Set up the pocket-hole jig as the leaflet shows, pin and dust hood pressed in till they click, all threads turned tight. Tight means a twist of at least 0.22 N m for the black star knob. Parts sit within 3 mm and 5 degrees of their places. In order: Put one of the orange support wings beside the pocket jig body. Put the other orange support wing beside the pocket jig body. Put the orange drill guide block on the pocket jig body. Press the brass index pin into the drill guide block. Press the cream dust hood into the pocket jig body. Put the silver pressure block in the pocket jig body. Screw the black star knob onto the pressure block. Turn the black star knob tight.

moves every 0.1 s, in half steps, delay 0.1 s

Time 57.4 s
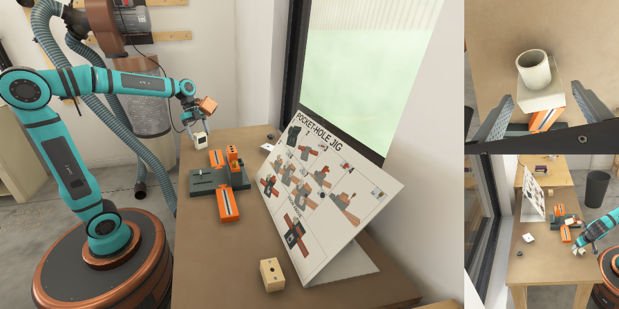C530 R458613491527590467579500562080

hold
hold
R499498498500500500460
R499498498500500500460
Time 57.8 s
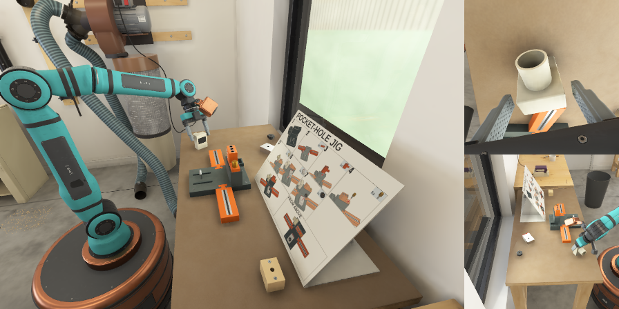C530 R459613490526590466579500562074

R499498498500500500460
R497498500500500500460
R497494500500500500490
R497482500500500500490
R499466498500500500490
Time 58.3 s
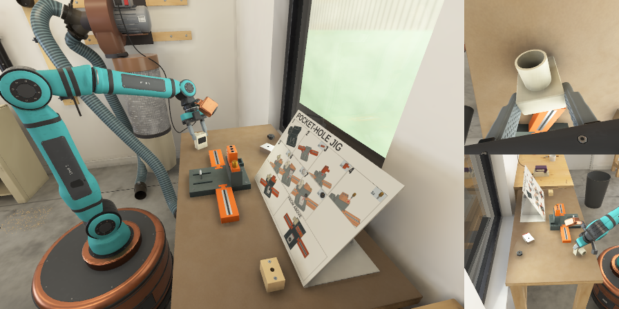C530 R458613491526590466579500562055

R497454497
R499450498
R499460498
hold
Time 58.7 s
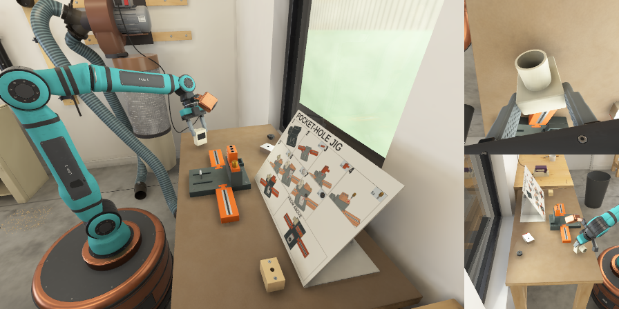C530 R458606490526590466579500562055

R499488498
hold
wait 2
R507494486
R519492470500502500500
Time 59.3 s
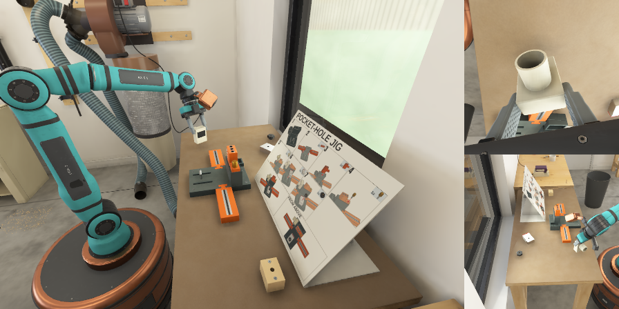C530 R459605490526590466579500562055

R539486444500510500500
R557480423500518500500
R571476405500526500500
R578474394499530498500
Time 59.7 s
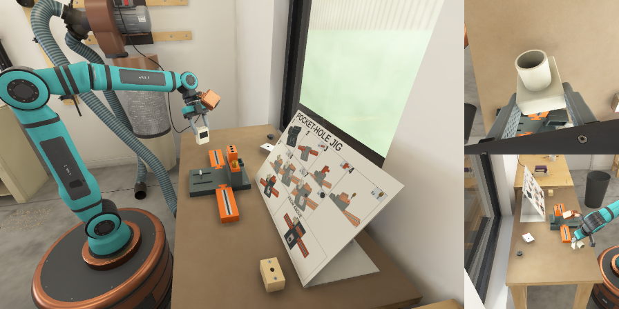C530 R465603483524591465582500557055

R581472389499532498500
R581472386499532498500
R584474386499534498500
R584476386499534498500
